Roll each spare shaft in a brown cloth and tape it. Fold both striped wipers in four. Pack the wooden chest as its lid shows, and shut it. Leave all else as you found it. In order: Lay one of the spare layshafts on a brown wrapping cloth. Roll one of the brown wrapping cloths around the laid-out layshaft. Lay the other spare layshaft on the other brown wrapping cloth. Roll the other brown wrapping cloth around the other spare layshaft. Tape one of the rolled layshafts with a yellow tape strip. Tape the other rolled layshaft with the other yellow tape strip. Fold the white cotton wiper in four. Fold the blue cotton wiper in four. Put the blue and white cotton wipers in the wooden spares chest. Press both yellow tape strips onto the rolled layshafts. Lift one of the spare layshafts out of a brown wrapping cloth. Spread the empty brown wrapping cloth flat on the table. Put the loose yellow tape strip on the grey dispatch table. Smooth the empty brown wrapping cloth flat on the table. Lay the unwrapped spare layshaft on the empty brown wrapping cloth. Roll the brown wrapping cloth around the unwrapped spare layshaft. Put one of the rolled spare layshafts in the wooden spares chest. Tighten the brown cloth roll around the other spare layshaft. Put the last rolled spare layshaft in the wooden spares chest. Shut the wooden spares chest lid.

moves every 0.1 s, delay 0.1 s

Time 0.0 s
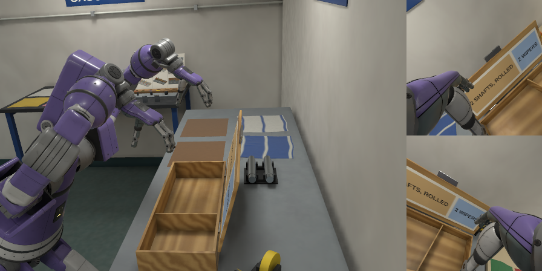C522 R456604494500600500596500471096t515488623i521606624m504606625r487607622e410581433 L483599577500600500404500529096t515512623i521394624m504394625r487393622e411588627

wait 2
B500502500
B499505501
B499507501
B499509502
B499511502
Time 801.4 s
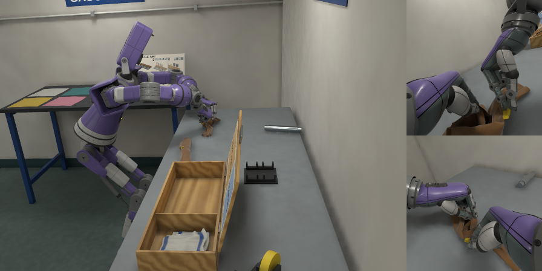C522 R486680756470583547595523520000t515541625i516553626m506545563r490543556e429611675 L500680765517590460420536548000t513459625i517448626m506455563r490457556e445638865

R497502501500504493500 L491501497
R497501501500504494500e496497497 L492502497
R497501500500504494500 L492504497
R497501500500504493500 L493505498
R498501501500504493500 L495506498
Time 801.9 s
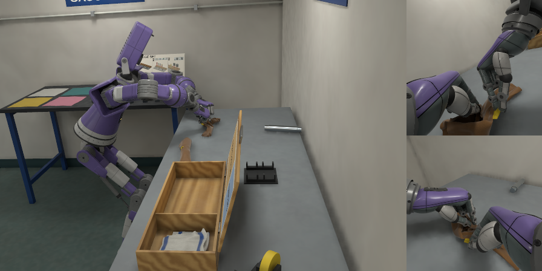C522 R485681756483586549598512513000t515541625i516552626m506545563r490543556e427609674 L496681763517590460420536548000t513459625i517448626m506455563r490457556e444640866

R498501502500504493500 L496508499
R498502501500504493500 L497509499
R498502501501504493500 L498509500e499503500
R499503501501503495500 L499508500e500502499
R499504501 L500508500e500503499
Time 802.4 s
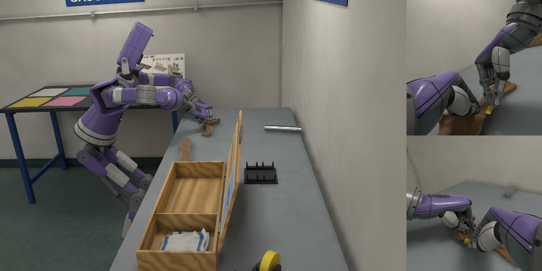C522 R485681757498586550600499506000t515541625i517552626m506545563r490543556e425616669 L494685763517590460420536548000t513459625i517448626m506455563r490457556e444642865

R499505501 L500506500
R500503501 L500504500
hold
R500501500
hold
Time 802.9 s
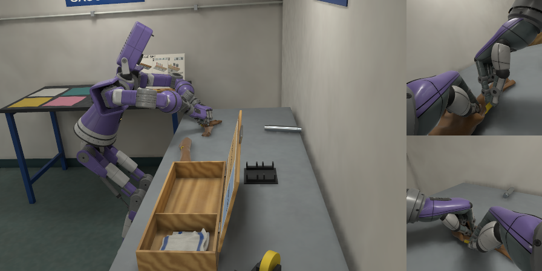C522 R484683757499586550600498505000t515541625i517552626m506545563r490543556e425618669 L494688763517590460420536548000t513459625i517448626m506455563r490457556e444644865

hold
L500502500
L500504500
hold
hold
hold
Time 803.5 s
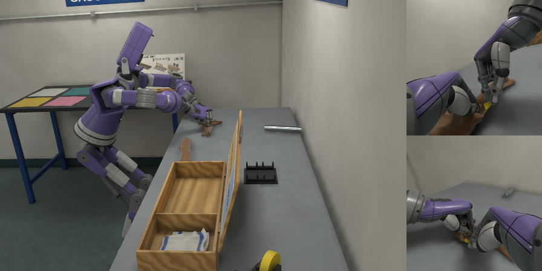C522 R484683757499586550600498505000t515541625i517552626m506545563r490543556e425618669 L494689763517590460420536548000t513458625i517448626m506455563r490457556e444644865

L500503500
hold
L500504500
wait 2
R498500500
R496499499
R495499499
R495499500
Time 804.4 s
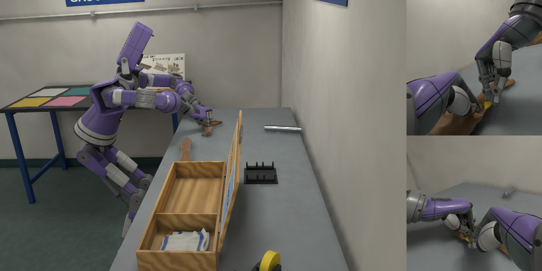C522 R483683757499586550600498505000t515541625i517552626m506545563r490543556e425618669 L494689763517590460420536548000t513458625i517448626m506455563r490457556e444644865

hold
hold
hold
R498499500
R496499500
R495499499
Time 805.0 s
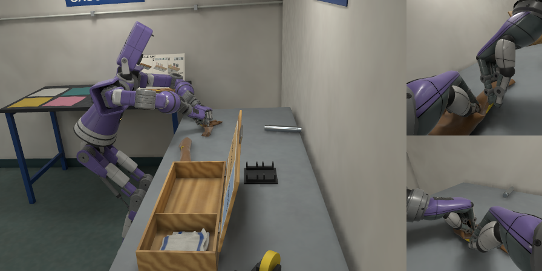C522 R482683757499586550600498505000t514541625i517552626m506545563r490543556e424618668 L494689762517590460420536548000t513458625i517448626m506455563r490457556e444644865

R495499499
R496499500
R498499500 L501503501
hold
hold
hold
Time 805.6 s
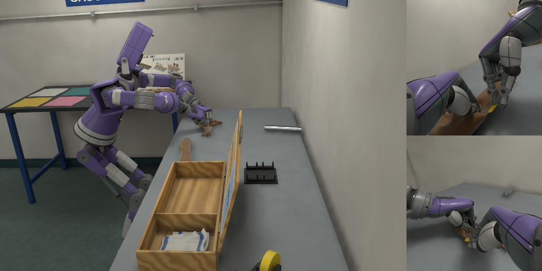C522 R480682757499586550600498505000t514541625i517552626m506545563r490543556e423618667 L494689763517590460420536548000t513458625i517448626m506455563r490457556e444644865

R498499500
R496499500
R495499500
R495500499
hold
R499500500
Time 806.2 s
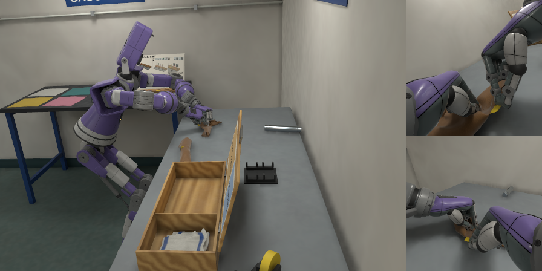C522 R478682756499586550600498505000t515541625i517552626m506545563r490543556e422619666 L494689763517590460420536548000t513458625i517448626m506455563r490457556e444644865

hold
hold
L500504500
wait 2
R498499500
R496499500
R496498500
R496499500
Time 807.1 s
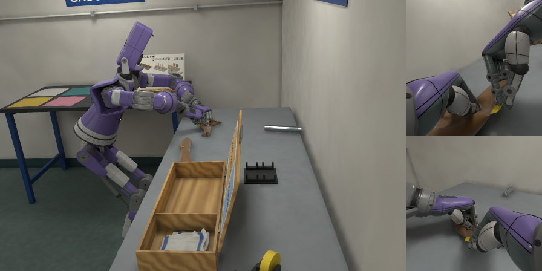C522 R477682757499586550600498505000t514541625i517552626m506545563r490543556e422619666 L494689763517590460420536548000t513458625i517448626m506455563r490457556e444645865

hold
hold
hold
R498499499
R496499499
R495499500
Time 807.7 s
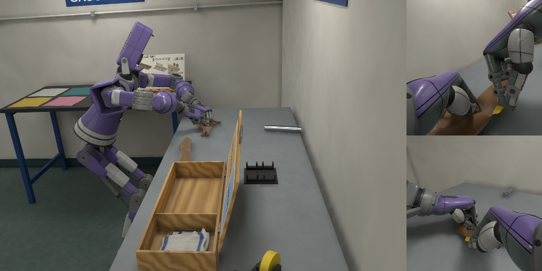C522 R476682757499586550600498505000t514541625i517552626m506545563r490543556e421619665 L494689763517590460420536548000t513458625i517448626m506455563r490457556e444645865

R495499500
hold
hold
hold
R498499500
R496499500
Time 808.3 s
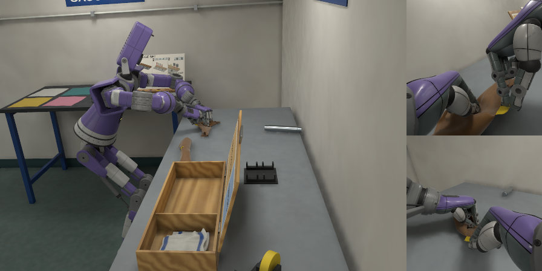C522 R475681756499586550600498505000t514541625i517552626m506545563r490543556e420619665 L494689762517590460420536548000t513458625i517448626m506455563r490457556e444645865

R495499500
R496499500
hold
R499499500
hold
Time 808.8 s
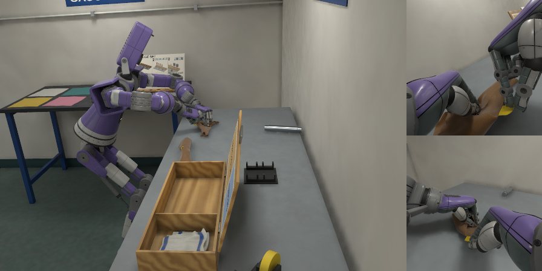C522 R473681757499586550600498505000t514541625i517552626m506545563r490543556e420619664 L494689762517590460420536548000t513458625i517448626m506455563r490457556e444645865

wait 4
R498499500
R496499500
R496498500
R496498500
R497498500e498496499
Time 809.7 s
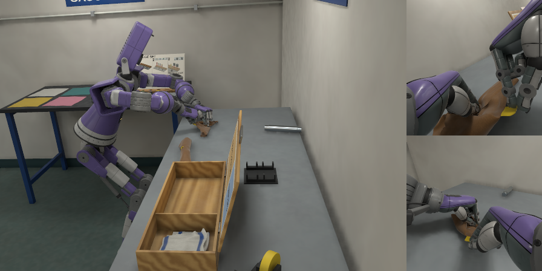C522 R472681756499586550600498505000t514541625i517552626m506545563r490543556e419619664 L494689762517590460420536548000t513458625i517448626m506455563r490457556e444645865

Re499497499
R499500500500500500500
hold
hold
hold
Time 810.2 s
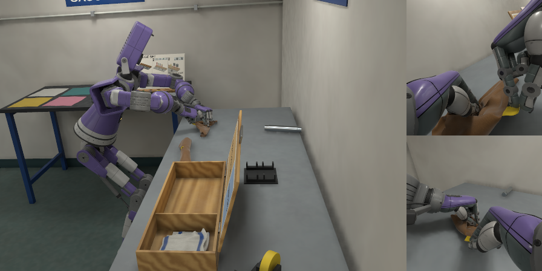C522 R471680756500586550600497505000t514541625i517552626m506545563r490543556e419619664 L494689762517590460420536548000t513458625i517448626m506455563r490457556e443645865

R498499500
R496498499
R495498499
R496498500
R497499501
hold
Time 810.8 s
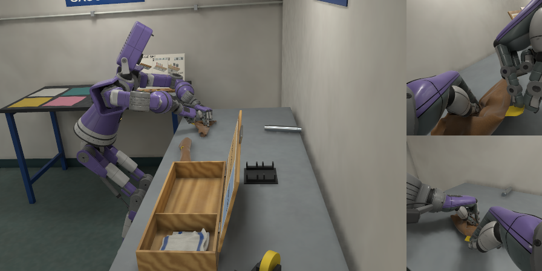C522 R470679756500586550600497505000t514541625i516552626m506545563r490543556e418618663 L494689762517590460420536548000t513458625i517448626m506455563r490457556e444645865

hold
hold
R497499500
R496498500
R495497500
R495498500
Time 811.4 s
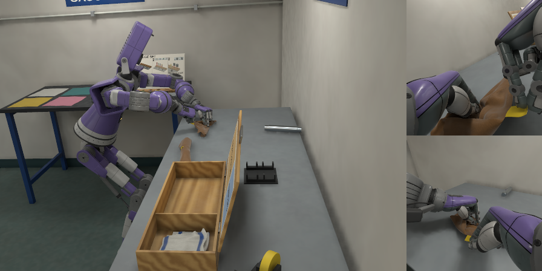C522 R469679756500586550600497505000t514541625i516552626m506545563r490543556e418618663 L494689762517590460420536548000t513459625i517448626m506455563r490457556e444645865

hold
R498499500
hold
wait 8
R498499500
R497498500
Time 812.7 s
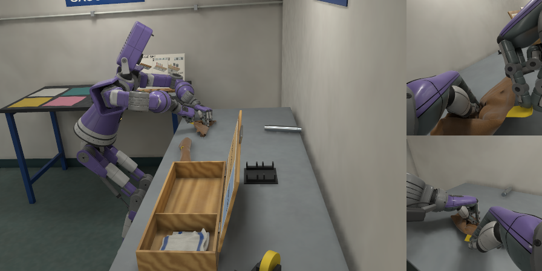C522 R468679756500586550600497505000t514541625i516552626m506545563r490543556e417618662 L494689762517590460420536548000t513458625i517448626m506455563r490457556e443645865

R496497499
R496496499
hold
hold
hold
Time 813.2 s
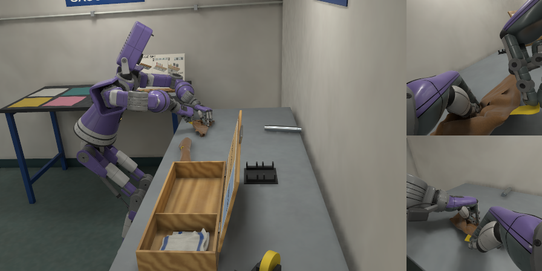C522 R466678756500586550600497505000t514541625i517552626m506545563r490543556e416618662 L494689762517590460420536548000t513458625i517448626m506455563r490457556e443645865

hold
R498499500
R497498500
R496497500
R496496500
hold
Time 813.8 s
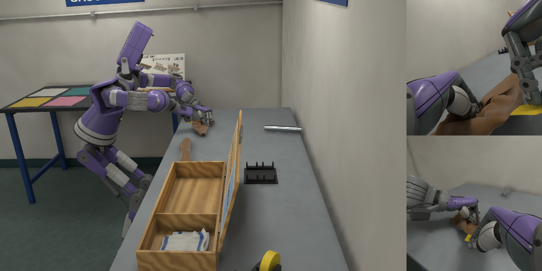C522 R465677756500586550600497505000t514541625i516552626m506545563r490543556e416618661 L494689762517590460420536548000t513458625i517448626m506455563r490457556e444645865

hold
hold
R498499500
R497497500
R496496500
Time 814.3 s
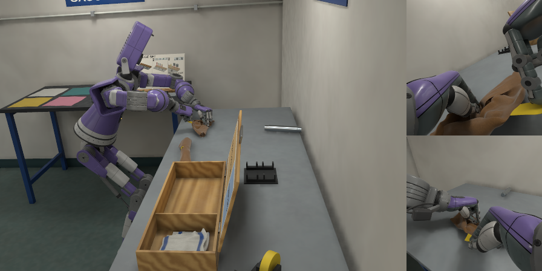C522 R465676756500586550600497505000t514541625i516552626m506545563r490543556e415617661 L494689762517590460420536548000t513458625i517448626m506455563r490457556e444645865

R496497500
R497498500
hold
hold
hold
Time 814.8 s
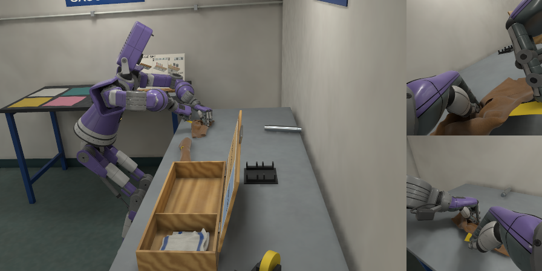C522 R463675756500586550600497505000t514541625i516552626m506545563r490543556e415617661 L494689762517590460420536548000t513458625i517448626m506455563r490457556e443645865

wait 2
R498498500
R497497500e499495501
R496496500
R496496500
hold
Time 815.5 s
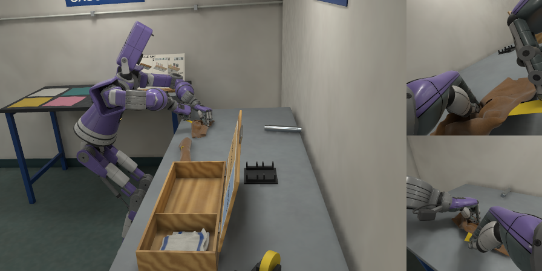C522 R463674756500586550600497505000t514541625i517552626m506545563r490543556e414616661 L494689762517590460420536548000t513458625i517448626m506455563r490457556e443644865

hold
hold
R498498500
R497497500
R496496500
